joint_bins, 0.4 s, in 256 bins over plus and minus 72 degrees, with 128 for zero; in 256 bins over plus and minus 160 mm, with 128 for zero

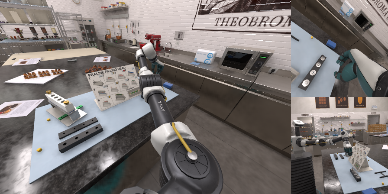R joints 88 48 21 -28 -88 56, 381 -787 250, 1 0 -100, -30 -95 0, 28, tips 15 25 124, 23 69 125, 7 68 125, -10 40 67, -22 39 60. Torso joints 346. Base. Head -58 34. Camera 57 -81 563, 41 -70 -58, -85 -53 3

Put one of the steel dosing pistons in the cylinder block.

126 128 132 131 127 124 75 128 128 128 128 128 128 128 128 128 128 128 128 128 128 128 128 128 128 128 128 128
